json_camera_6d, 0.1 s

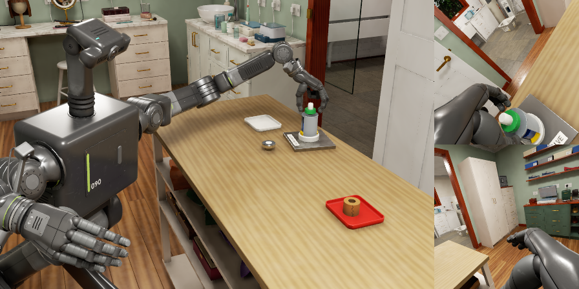R -186 160 802, 76 38 52, 54 6 -84, 96, tips 15 -12 123, 21 106 124, 4 106 125, -13 107 122, -28 104 102. L 328 -127 1639, 2 91 41, -99 -3 12, 51, tips 15 -14 124, 24 -80 125, 6 -80 125, -10 -40 65, -21 -39 59. Base. Camera 699, -2 -91 -41
{"right": {"position": [-0.186, 0.160, 0.802], "rotation": [0.349, -0.924, 0.159, 0.543, 0.061, -0.838], "gripper": 0.096, "thumb": [0.015, -0.012, 0.123], "index": [0.021, 0.106, 0.124], "middle": [0.004, 0.106, 0.125], "ring": [-0.013, 0.107, 0.122], "little": [-0.028, 0.104, 0.102]}, "left": {"position": [0.328, -0.127, 1.639], "rotation": [-0.127, 0.407, -0.904, -0.992, -0.033, 0.125], "gripper": 0.051, "thumb": [0.015, -0.014, 0.124], "index": [0.024, -0.080, 0.125], "middle": [0.006, -0.080, 0.125], "ring": [-0.010, -0.040, 0.065], "little": [-0.021, -0.039, 0.059]}, "base": [0.000, 0.000, 0.000]}

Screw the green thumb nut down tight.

{"right": {"position": [-0.186, 0.160, 0.802], "rotation": [0.348, -0.924, 0.158, 0.543, 0.061, -0.838], "gripper": 0.096, "thumb": [0.015, -0.012, 0.123], "index": [0.021, 0.106, 0.124], "middle": [0.004, 0.106, 0.125], "ring": [-0.013, 0.107, 0.122], "little": [-0.028, 0.104, 0.102]}, "left": {"position": [0.328, -0.127, 1.641], "rotation": [0.322, 0.382, -0.866, -0.947, 0.145, -0.288], "gripper": 0.051, "thumb": [0.014, -0.014, 0.124], "index": [0.024, -0.081, 0.125], "middle": [0.006, -0.080, 0.125], "ring": [-0.010, -0.040, 0.065], "little": [-0.021, -0.039, 0.059]}, "base": [0.000, 0.000, 0.000]}
